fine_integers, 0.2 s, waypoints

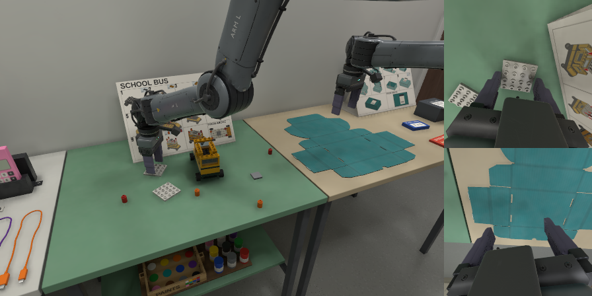R 170 -290 965, 0 0 -100, 0 -100 0, 94. L 472 335 808, 0 0 -100, 69 -73 0, 63. Base. Camera -282 600 1332, 69 -51 -51, -60 -80 0
17000,-29022,96544,-31412,-4,3,9400,47162,33546,80841,29197,11573,-28,6262,0,0,0

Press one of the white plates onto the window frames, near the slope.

17051,-28929,96551,-31411,-3,8,9400,47162,33546,80041,29270,11388,10,6262,1,-3,1
